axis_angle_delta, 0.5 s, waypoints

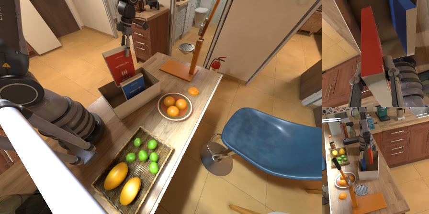R 373 -38 286, -33 9 -94, -26 -96 0, 24. Camera 40 -461 555, 48 31 -82, 55 -84 0

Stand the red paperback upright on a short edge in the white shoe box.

position: 0.0 0.0 -9.5; rotation: 0.69 0.41 -0.60 0.4; gripper: 0.0
